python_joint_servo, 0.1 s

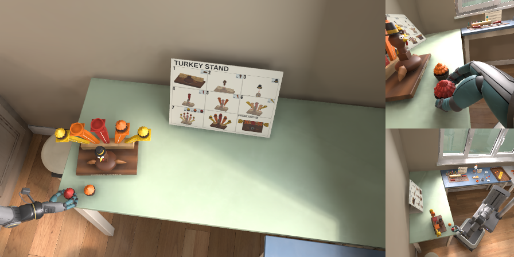R joints 1 65 -1 105 98 -62 56, 413 -207 29, 50 -64 -58, -79 -61 0, 36, tips 12 15 105, 17 62 106, 3 65 105. Torso joints 587. Base. Camera -206 -438 1474, 39 -20 -90, -49 -87 -2
arm.servo_j([0.024, 1.135, -0.023, 1.835, 1.710, -1.085, 0.979])
arm.gripper.move(0.036)
arm.move_thumb(0.012, 0.015, 0.105)
arm.move_index(0.017, 0.062, 0.106)
arm.move_middle(0.003, 0.065, 0.105)
torso.move(0.587)
base.move(0.000, 0.000, 0.000)

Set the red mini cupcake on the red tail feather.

arm.servo_j([0.064, 0.990, -0.028, 1.889, 1.735, -1.080, 0.864])
arm.gripper.move(0.033)
arm.move_thumb(0.012, 0.016, 0.105)
arm.move_index(0.017, 0.061, 0.106)
arm.move_middle(0.003, 0.064, 0.105)
